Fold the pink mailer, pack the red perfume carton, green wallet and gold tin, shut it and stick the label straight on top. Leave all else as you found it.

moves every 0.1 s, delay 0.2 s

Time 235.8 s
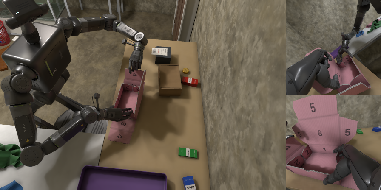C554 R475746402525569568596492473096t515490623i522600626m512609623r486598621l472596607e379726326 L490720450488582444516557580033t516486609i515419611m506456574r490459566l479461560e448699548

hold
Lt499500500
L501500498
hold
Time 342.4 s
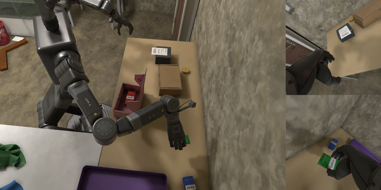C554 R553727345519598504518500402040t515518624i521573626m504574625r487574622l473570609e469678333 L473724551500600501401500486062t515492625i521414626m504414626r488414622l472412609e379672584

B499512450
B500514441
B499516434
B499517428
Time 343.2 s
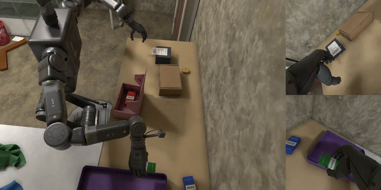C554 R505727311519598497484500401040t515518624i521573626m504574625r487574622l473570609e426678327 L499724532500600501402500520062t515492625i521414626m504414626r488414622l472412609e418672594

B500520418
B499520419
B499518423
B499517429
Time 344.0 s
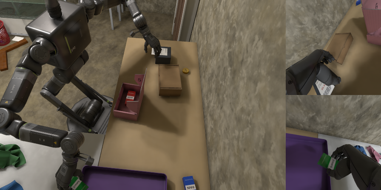C554 R431727293516598490443500418040t515518624i521573626m504574625r487574622l473570609e366678343 L521724495500600501420500560062t515492625i521414626m504414626r488414622l472412609e475672586

B499507472
B499504482
hold
hold
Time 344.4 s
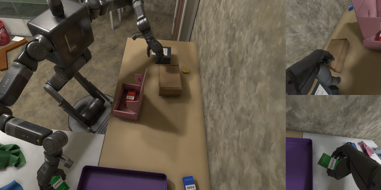C554 R414727294515598488435500424040t515518624i521573626m504574625r487574622l473570609e352678351 L524724486500600501427500568062t515492625i521414626m504414626r488414622l472412609e489672580

hold
hold
hold
L505500502
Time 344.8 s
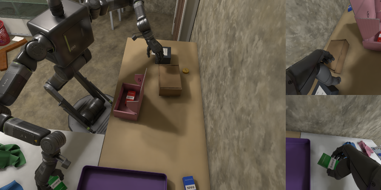C554 R413728294515598488434500425040t515518624i521573626m504574625r487574622l473570609e350678352 L524724485500600501427500569062t515492625i521414626m504414626r488414622l472412609e490672579

L527503504
L552506506500499500500
L567508508
L570508509499499500500
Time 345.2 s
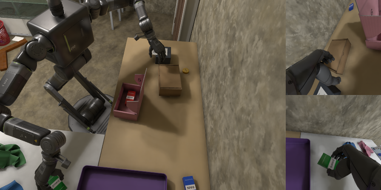C554 R412727294515598488434500425040t515518624i521573626m504574625r487574622l473570609e350678352 L530725486500600501427500569062t515492625i521414626m504414626r488414622l472412609e491672579

L570508509499498500500
L570508509
L570508509
Rt499511498i499493499 L568510509500499499500e519506462
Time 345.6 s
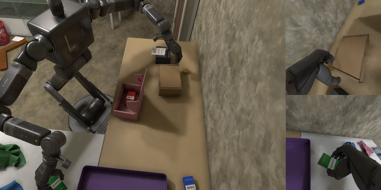C554 R413727294514598488434500425040t515518624i521573626m504574625r487574622l473570609e350678352 L557728489499600500426499567062t515492625i521414626m504414626r488414622l472412609e496675572

L554521507
L536531505
L518527503500499499500
hold
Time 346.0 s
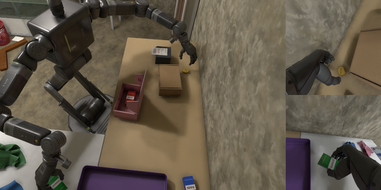C554 R413728294514598488434500425040t515518624i521573626m504574625r487574622l473570609e350678352 L581735491499600500425499566062t515492625i521414626m504414626r488414622l472412609e503678557

L500500501
hold
hold
hold
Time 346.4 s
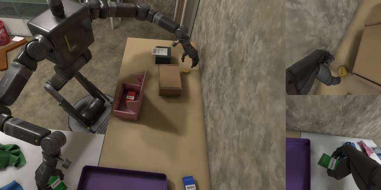C554 R413727294514598488434500425040t515518624i521573626m504574625r487574622l473570609e350678352 L584740492500600500425500566062t515492625i521414626m504414626r488414622l472412609e504681552

hold
hold
L500498501
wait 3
L500514501
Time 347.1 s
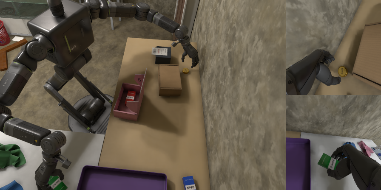C554 R413728294514598488434500425040t515518624i521573626m504574625r487574622l473570609e350678352 L585740492500600500425500566062t515492625i521414626m504414626r488414622l472412609e504681552

L500529501
L499536501
L500531501
Rt501511499 L500525501
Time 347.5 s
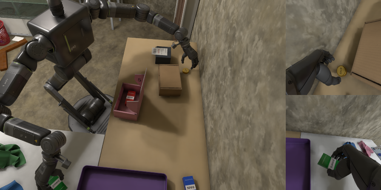C554 R413728294514598488434500425040t515518624i521573626m504574625r487574622l473570609e350678352 L585745492500600500425500566062t515492625i521414626m504414626r488414622l472412609e504684551

L499522501
L499512500
L499505501
L500499501
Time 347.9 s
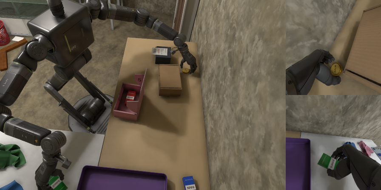C554 R413728294514598488434500425040t515518624i521573626m504574625r487574622l473570609e350678352 L585755492500600500425500566062t515492625i521414626m504414626r488414622l472412609e503689547

hold
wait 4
L500498501
hold
hold
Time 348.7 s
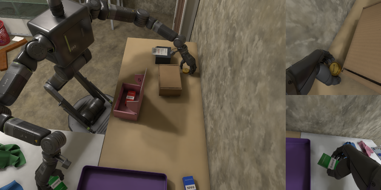C554 R413728294514598488434500425040t515518625i521573626m504574625r487574622l473570609e350678352 L585758492500600500425500566062t515492625i521414626m504414626r488414622l472412609e503690547

L499499501
hold
Lt500496500i500505500m500506500r500506500l500506500
Lt500490500i500510500m500512500r500511500l500511500
Lt500489500i500511500m500513500r500512500l500511500
Lt500490500i500512500m500512499r500511500l500510500
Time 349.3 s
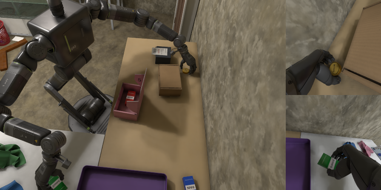C554 R413728294514598488434500425040t515518625i521573626m504574625r487574622l473570609e350678352 L585758492500600500425500566060t515491625i521415626m504415626r488415622l473414609e503690547

Lt500491500i500506500r500505500l500504500
Lt500498499i500501499m500501499r500505500l500504500
Lt501493498i500502499m500501499
Lt501488498i500505499m500503499
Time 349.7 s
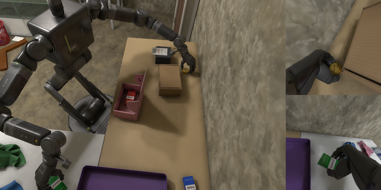C554 R413728294514598488434500425040t515518625i521573626m504574625r487574622l473570609e350678352 L585757492500600500425500566041t515484625i521426626m504427626r488429622l472427609e503690547

R509499511500494500500 L500495501
R525499528500483500500 L500486501t500488498i500508499m500506499r500502500l500503500
R539499542500474500500 L500472501e502485510
R544498547500472500500 L499459501e503479513
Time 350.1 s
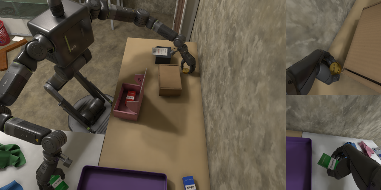C554 R415728296515598489438500421040t515518625i521573626m504574625r487574622l473570609e350678352 L585757492500600500425500566041t515482624i521425626m504426626r488432622l472429609e503690547

R545498549500471499500 L499450501e502476514
R545498548500471499500 L498446501
R544499547500471500500 L487453498500499500500
R543500547500471500500 L467469495500497500500
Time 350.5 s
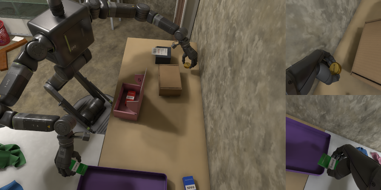C554 R433727315518598495473500404040t515518625i521573626m504574625r487574622l473570609e352680352 L585741492500600500425500566040t515482624i521426626m503427626r488434622l472432609e504683552

R541500549500471500500 L448485492500496500500
R537499551500470499500 L438493491500495500500
R532499553500470499500e513507500 L436495490499495500500
R526500555500470499500 L435497489500495501500
